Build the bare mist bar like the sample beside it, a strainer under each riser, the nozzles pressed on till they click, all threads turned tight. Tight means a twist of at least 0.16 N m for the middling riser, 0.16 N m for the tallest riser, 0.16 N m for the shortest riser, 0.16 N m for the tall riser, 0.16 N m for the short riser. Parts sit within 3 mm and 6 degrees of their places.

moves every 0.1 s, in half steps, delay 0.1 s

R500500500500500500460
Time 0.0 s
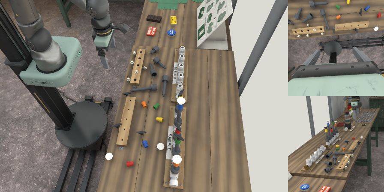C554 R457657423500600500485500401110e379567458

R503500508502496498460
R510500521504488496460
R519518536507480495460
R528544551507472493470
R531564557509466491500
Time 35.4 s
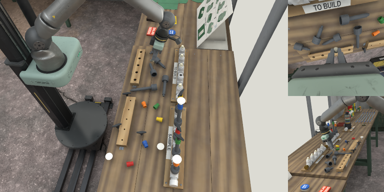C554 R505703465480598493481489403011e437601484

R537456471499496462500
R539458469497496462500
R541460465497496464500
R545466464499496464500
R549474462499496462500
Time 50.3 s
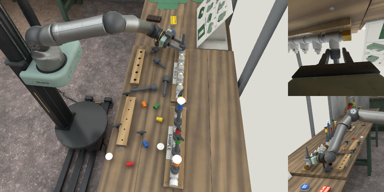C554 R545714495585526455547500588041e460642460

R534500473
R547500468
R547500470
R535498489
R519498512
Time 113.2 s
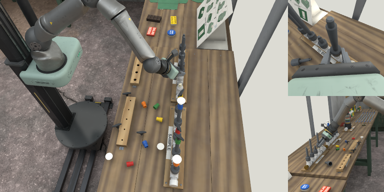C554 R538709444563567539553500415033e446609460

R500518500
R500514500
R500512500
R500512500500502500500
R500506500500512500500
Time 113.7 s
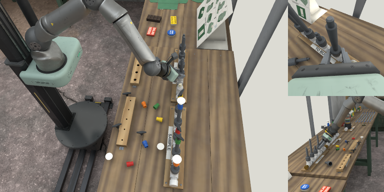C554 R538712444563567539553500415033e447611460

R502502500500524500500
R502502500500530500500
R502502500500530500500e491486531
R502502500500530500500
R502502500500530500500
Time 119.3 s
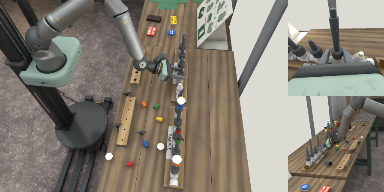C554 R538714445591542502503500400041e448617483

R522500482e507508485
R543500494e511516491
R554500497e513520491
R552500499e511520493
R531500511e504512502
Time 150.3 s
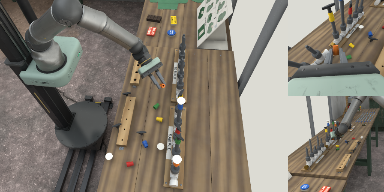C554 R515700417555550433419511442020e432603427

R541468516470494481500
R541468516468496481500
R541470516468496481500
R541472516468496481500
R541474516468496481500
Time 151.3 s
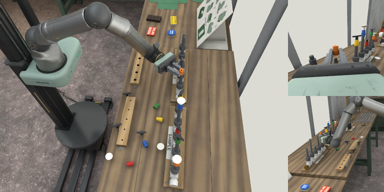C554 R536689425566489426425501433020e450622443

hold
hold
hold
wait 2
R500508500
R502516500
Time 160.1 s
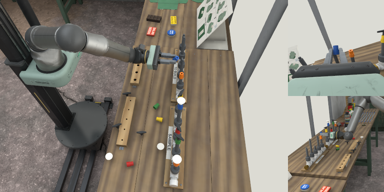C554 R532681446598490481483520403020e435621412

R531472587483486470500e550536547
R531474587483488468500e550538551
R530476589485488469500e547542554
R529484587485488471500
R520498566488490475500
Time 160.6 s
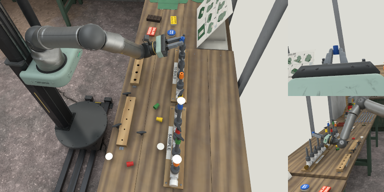C554 R541674470592460497499506400020e449632426

R512510543492494481500
R506510521
R501504506498500498500
hold
hold
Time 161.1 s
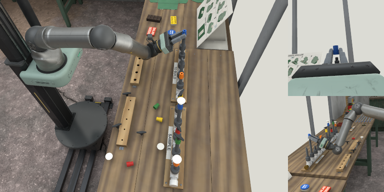C554 R543675478587450503503500400020e452637431

R502506500
R504512500500498500500
R504514500
R502514500
R500520498500500502500
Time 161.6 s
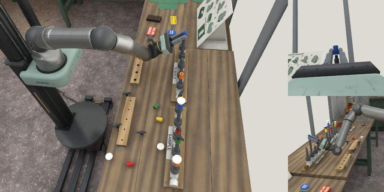C554 R544677478587450503504500400020e453639431

R500528500499500506500
R502532500499500508500
R500536500499500510500
R500536500
hold
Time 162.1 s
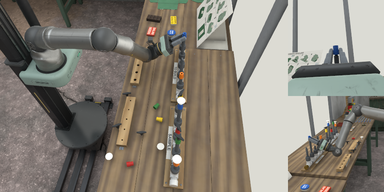C554 R544680478587451503504500400020e454641431

R500518500500500504500
R500510500500500500500
hold
R500508500500500500500
hold
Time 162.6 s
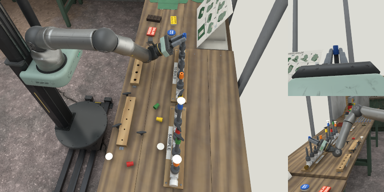C554 R544680478586450503504500400020e454642432

hold
R500508500500500502512
hold
hold
hold
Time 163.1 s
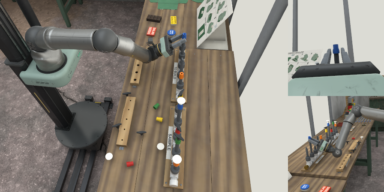C554 R544681478586450503504500400032e454642432

R494500497
R486500499
R474500496498502504500
R464502493495502510500
R461506485492502517500
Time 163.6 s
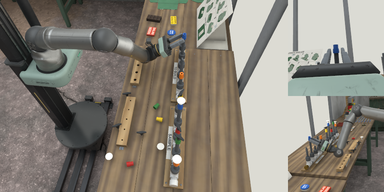C554 R539681478588452503503499400032e452638430

R466512475490504525500
R473518464487506531500e469448467
R477520460487504533500
R480522458487502535500
R482524458485502535500
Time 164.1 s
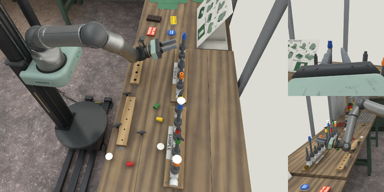C554 R531685469597477504501489401032e443623422

R484522456485502533500
R484522456485502533500
R482524456487500535500
R482524456487500535500
R484524456485498535500
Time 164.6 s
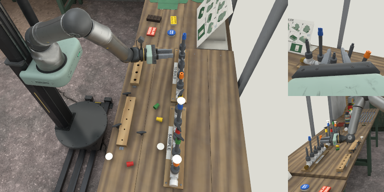C554 R526692457599510504506477403032e433607421

R484524454485498535500e460454502
R482524454487498535500
R484524456487496533500
R484524456487494533500
R482526454487494535500
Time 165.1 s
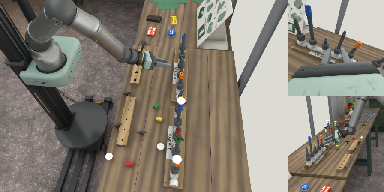C554 R521698445591541503518468407032e423597423

R482524456487494535500
R482526456487494535500
R482526456489492535500
R482526456489492535500
R482526454489492535500
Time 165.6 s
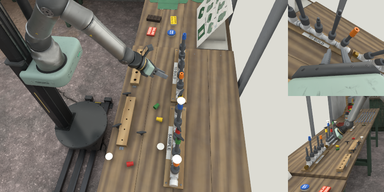C554 R516705433572569503535467413032e420592426

R482526458489490533500
R480526456491490533500
R482526456491490535500
R482526456491490535500
R482528458493488534500
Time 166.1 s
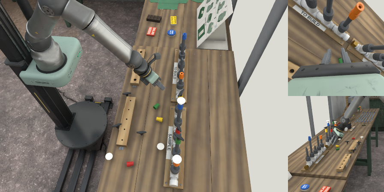C554 R511712421546589501553473420032e423594427

R480528458495488534500
R480530458495488536500
R483532462495488536500
R483534464495488534500
R485532471495490530500
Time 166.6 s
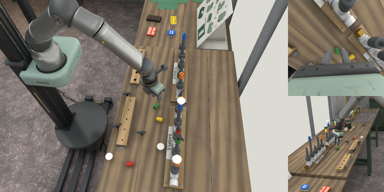C554 R505720410515599500568490428032e431604423

R489526483498492524500
R495518493499494514500
R498508496499498506500
R500502500
hold
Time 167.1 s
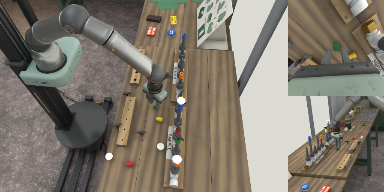C554 R503725406499600500573500431032e435610423

hold
R502518500
R502536500500498498500
R502534500
R500520500
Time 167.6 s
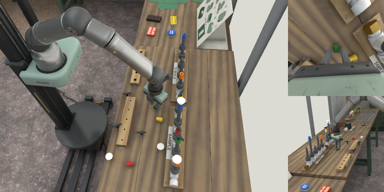C554 R503731406500600500573500432032e437613422

R502510500
R500506500
hold
hold
R500500500500500500468
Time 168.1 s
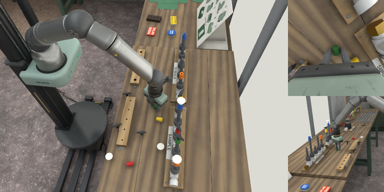C554 R504733406500600500573500432032e437614422

hold
hold
hold
R500498500
R500484500
R502470502498502496500
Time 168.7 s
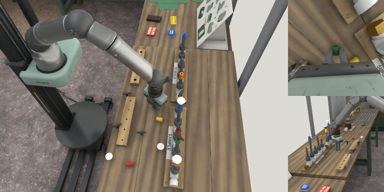C554 R504732406500600500573500432020e437613422

R506458505497510486500
R511450507498516474500
R517448510499520468500
R521448514501520468500
R523450518501518466500
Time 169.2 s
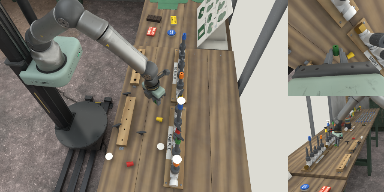C554 R507720408520598497562485423020e429600426

R524452520503518466500
R526452522503518466500
R526452524505518466500
R526454526505518466500
R528456527507516466500
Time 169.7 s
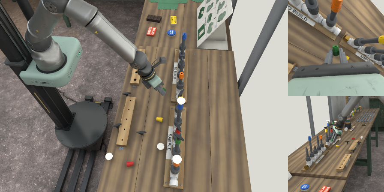C554 R513708414547588493543471414020e423592431

R528456529507516466500
R526454526509516467500
R527456531509514467500
R530458529509514465500
R529458533511512465500
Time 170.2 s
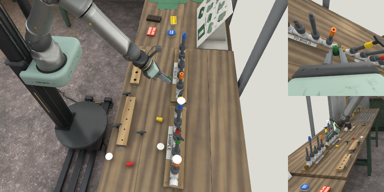C554 R521694422573568489517467407020e419587437

R529458533513512465500
R529460531513510465500
R529462535513508467500
R529464535513508465500
R531466537513508465500e521520492
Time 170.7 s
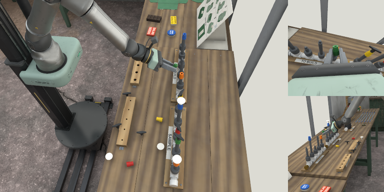C554 R529684430589545488499475403020e420587437

R533470539515506465500
R531476537515504465500
R529490539515504465500
R527506534515504465500
R516516523513502471500
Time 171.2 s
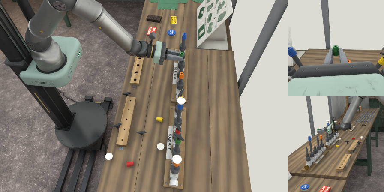C554 R537677440598515486487491401020e428595435

R507520511508500479500
R502512502
hold
hold
R500508500500500500500
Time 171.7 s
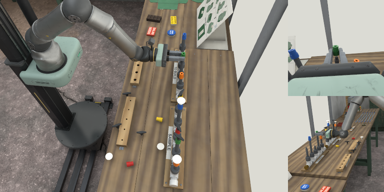C554 R540680443599500486486500401020e436604432

R500516500
R500516500500500498500
R500514500
R500520500502500502500
R500530500501500506500
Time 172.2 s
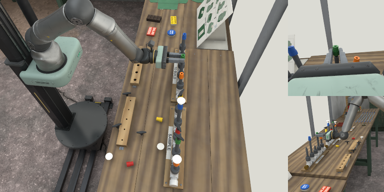C554 R540684443599499486486500401020e438608432

R498536500501500510500
R498540500503500512500
hold
hold
R498520500500498504500
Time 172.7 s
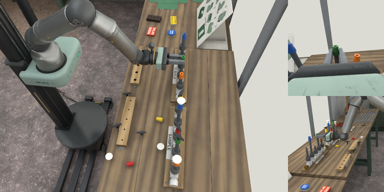C554 R540686443599500486486500401020e439609432

R498510500500498500500
R498508500500500500500
hold
hold
R498508500500500502512
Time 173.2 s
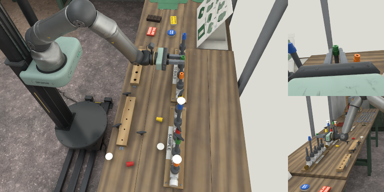C554 R540686443599499486486500401020e439609432

hold
hold
hold
hold
R492496501
R480492502
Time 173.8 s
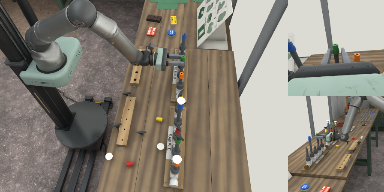C554 R539687443599500486486500401032e439609432

R466488503500500502500
R456488496499500506500
R450498472498502518500
R449510443497504530500e443446485
R450516429497502536500
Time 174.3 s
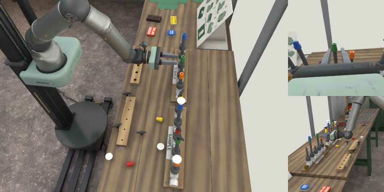C554 R528685440598509485485498401032e430598430

R454520426497502538500
R458522424497502538500
R460524424499500536500
R461524422499500536500
R461524422497500538500
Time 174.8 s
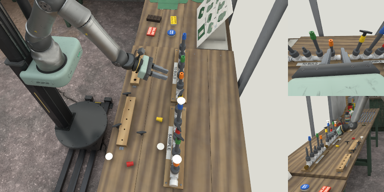C554 R516691419589542484486491401032e415588428

R461526422497500538500
R461526420499498536500
R463526422499498536500
R461526422499498538500
R460526424499498538500
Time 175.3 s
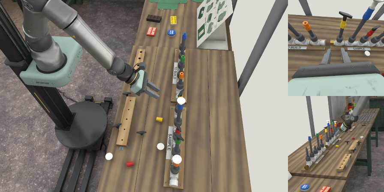C554 R505698398570570484492485401032e408587421

R461526422501498536500
R462526424501498536500
R461526422501496536500
R463526422501496536500
R461528422501496536500
